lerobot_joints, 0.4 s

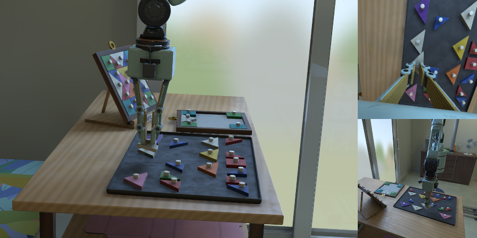R joints -6 67 69 0 44 98, 1004 106 845, 1 0 -100, -100 3 -1, 13. Torso joints 242. Camera 863 1669 1293, 4 -97 -25, -100 -5 4
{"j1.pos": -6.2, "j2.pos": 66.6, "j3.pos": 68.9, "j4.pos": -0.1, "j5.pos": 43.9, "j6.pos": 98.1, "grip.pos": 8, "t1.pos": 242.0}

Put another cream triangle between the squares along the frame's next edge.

{"j1.pos": -0.9, "j2.pos": 64.1, "j3.pos": 75.2, "j4.pos": -0.2, "j5.pos": 40.5, "j6.pos": 78.9, "grip.pos": 5, "t1.pos": 241.9}
